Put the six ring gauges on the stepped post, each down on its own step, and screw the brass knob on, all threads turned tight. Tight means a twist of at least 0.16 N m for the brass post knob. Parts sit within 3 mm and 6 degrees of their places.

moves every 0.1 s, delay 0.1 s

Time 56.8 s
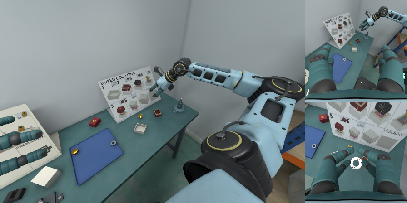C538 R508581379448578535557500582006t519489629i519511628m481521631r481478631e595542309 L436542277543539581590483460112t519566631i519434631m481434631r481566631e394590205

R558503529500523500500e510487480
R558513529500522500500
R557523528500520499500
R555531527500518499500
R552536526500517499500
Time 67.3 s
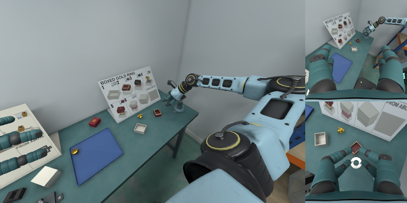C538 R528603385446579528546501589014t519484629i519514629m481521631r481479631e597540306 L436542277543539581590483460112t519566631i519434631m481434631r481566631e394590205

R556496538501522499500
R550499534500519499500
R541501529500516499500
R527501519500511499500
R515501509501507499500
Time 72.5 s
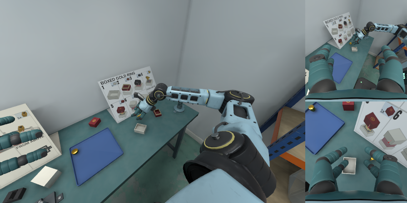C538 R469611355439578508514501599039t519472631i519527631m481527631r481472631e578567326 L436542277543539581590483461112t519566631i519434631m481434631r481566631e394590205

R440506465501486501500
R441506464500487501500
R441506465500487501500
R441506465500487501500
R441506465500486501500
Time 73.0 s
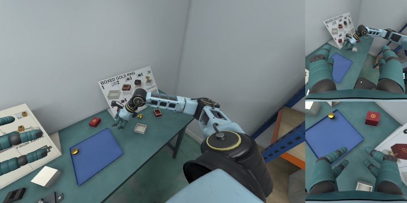C538 R446614342438578497496501600039t519472631i519527631m481527631r481472631e555581332 L436542277543539581590483461112t519566631i519434631m481434631r481566631e394589205

R441506465500486501500
R441506465501486502500
R441507465501487502500
R441506465501487501500
R442506465500487501500
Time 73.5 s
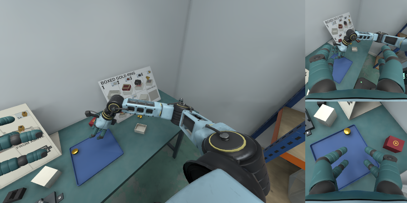C538 R418617326440578483473501596039t519472631i519527631m481527631r481472631e529586331 L436542277543539581590483461112t519566631i519434631m481434631r481566631e394589205

R442506465500487501500
R444507467500487501500
R452505472500489502500
R463504478500492502500
R477502486500495501500
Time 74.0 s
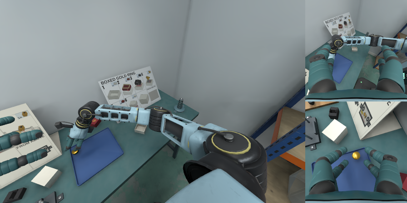C538 R397620313443577472457501590039t519472631i519527631m481527631r481472631e506584322 L436542277543539581590483461112t519566631i519434631m481434631r481566631e395589205

R489501494
R497500498
R500500500
hold
hold
hold
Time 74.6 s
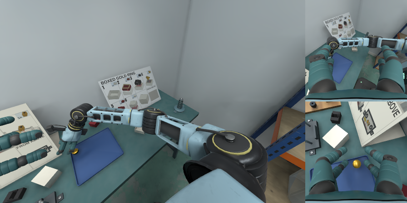C538 R394620312443577472456501590039t519472631i519527631m481527631r481472631e502583320 L436542277543539581590483460112t519566631i519434631m481434631r481566631e395590205

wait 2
R502499501
R503500501
R503500501
hold
R502499500
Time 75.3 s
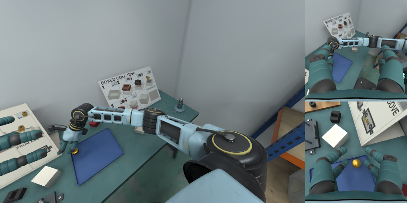C538 R395620313443577472456501590039t519472631i519527631m481527631r481472631e502583320 L436542277543539581590483460112t519566631i519434631m481434631r481566631e395590205

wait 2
R502511500
R503523500
R503531499
R502529499
R501520499
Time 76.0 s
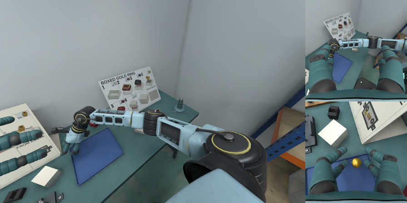C538 R395628313443577471456501590039t519472631i519527631m481527631r481472631e503586318 L436542277543539581590483461112t519566631i519434631m481434631r481566631e395590205

R501511500t500506500i500494500m500494500r500506500
R502505500501500501500t500512500i500488500m500488500r500512500
Rt500512500i500488500m500488500r500512500
R502501500t500501499i500498499m500497499r500502499
Rt500500499i500497498m500494497r500505498
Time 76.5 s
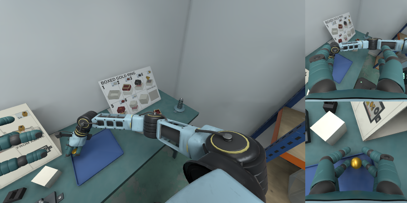C538 R395632313443577472456500590018t519483631i519517631m481521632r481479632e503587318 L436542277543539581590483460112t519566631i519434631m481434631r481566631e395590205

Rt500500498i500496497m500491496r500508496
R501498500
R502486500t500504499i500494498m500489497r500511497
R504473501500501500500i500496499
R514463506500505500500i500497500
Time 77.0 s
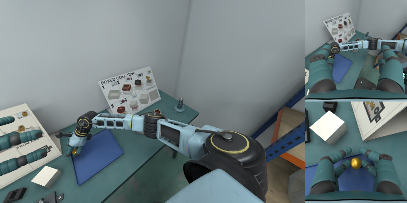C538 R395630313443577472456500590013t519484629i519513628m481520631r481479630e504586319 L436542277543539581590482460112t519566631i519434631m481434631r481566631e395590205

R527462514500509500500e528496521
R543471523500514500500
R554481529499518500500
R561488532499520500500
R563491533499521500500
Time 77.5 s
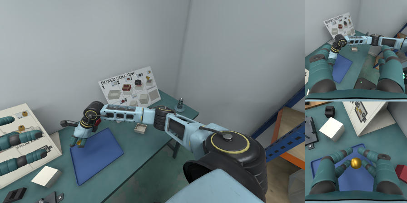C538 R412617322438577485476500597009t519486629i519511628m481520631r481479631e522586329 L436542277543539581590482460112t519566631i519434631m481434631r481566631e395590205

R563492533500521500500
R562492533500522499500
R562493533500522499500
R562492534499522499500
R562492534499521500500
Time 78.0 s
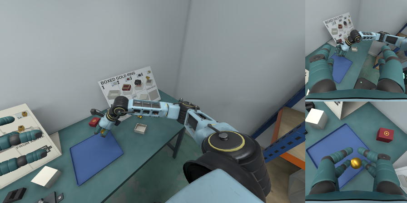C538 R438614337436577505507500600009t519486629i519511628m481520631r481479631e549583332 L436542277543539581590482460112t519566631i519434631m481434631r481566631e394590205

R562492534500521500500
R562492533500522499500
R562492533500522499500
R561492533500522499500
R561492534500522499500
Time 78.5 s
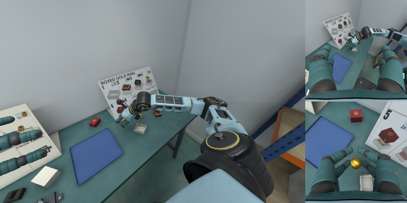C538 R464611352440577524538500592009t519486629i519511628m481520631r481479631e573572328 L436542277543539581590483460112t519566631i519434631m481434631r481566631e394590205

R561492534500522499500
R562491534500522499500
R561491534500522500500
R561491533500522500500
R561491533500522499500
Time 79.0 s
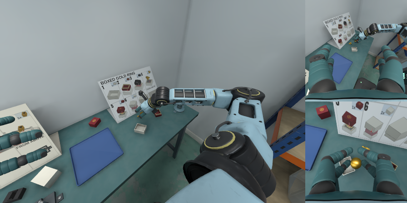C538 R488608365450577540563501578009t519486629i519511628m481520631r481479631e589553319 L436542277543539581590483460112t519566631i519434631m481434631r481566631e394590205

R561492533500521499500
R560492533500522499500
R560491534500522500500
R560491533500522499500
R560490534501522499500
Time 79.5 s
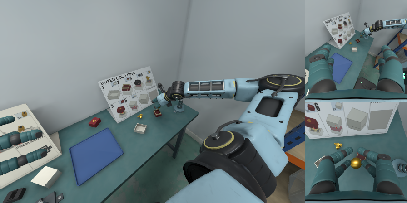C538 R514605380465577554584501554009t519486629i519511628m481520631r481479631e594539309 L436542277543539581590483460112t519566631i519434631m481434631r481566631e394590205

R560491533501522499500
R560491533500522500500
R560492533500522500500
R559492533500521499500
R553496529500519499500
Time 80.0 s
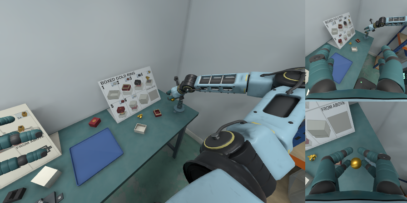C538 R542601396485577562598501522009t519486629i519511628m481520631r481479631e596534305 L436542277543539581590483460112t519566631i519434631m481434631r481566631e394590205

R543501523500516499500
R527504514501511499500
R513504506
hold
hold
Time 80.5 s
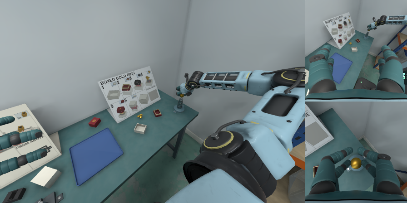C538 R554602403496577564600500507009t519486629i519511628m481520631r481479631e595535306 L436542277543539581590483461112t519566631i519434631m481434631r481566631e394590205

hold
hold
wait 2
R499499498
R498498497
hold
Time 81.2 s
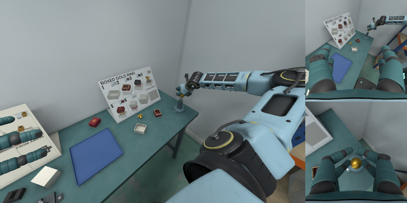C538 R554602403496577564600500507009t519486629i519511628m481520631r481479631e595535306 L436542277543539581590483461112t519566631i519434631m481434631r481566631e394590205

hold
R499499498
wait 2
R500503499
R501507499
R501510499
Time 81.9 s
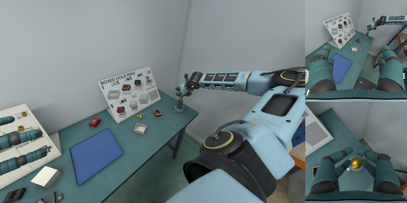C538 R554603403496577564600500507009t519486629i519511628m481520631r481479631e595536306 L436542277543539581590483461112t519566631i519434631m481434631r481566631e394590205

R501509499
R500507499
R500506499r500510497
hold
R500502498
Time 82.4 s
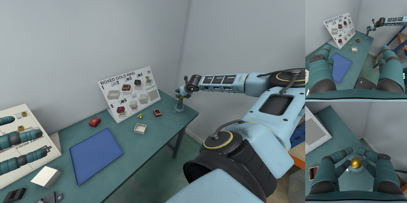C538 R554607403496577564600500507009t519486629i519511628m481520631r481480631e595537307 L436542277543539581590483461112t519566631i519434631m481434631r481566631e394590205

hold
hold
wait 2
R499500499498500500500t500499501i500502501m500491498r500508498
R499499499497500500500t500494501i500508502m500498499r500502499
R499500499496500500500t500490502i500514503m500504500r500496500
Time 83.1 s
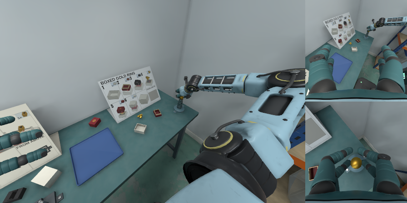C538 R554607403496577563600500507010t519485629i519511629m481520631r481480631e595537308 L436542277543539581590483461112t519566631i519434631m481434631r481566631e394590205

R500500499496500500500t500489501i500514502m500506500r500494500
R500500500495500500500t500493501m500506500r500494500
R500499501493500499500m500504500
R500500501489500499500m500501500r500498500
R500502501485500499500
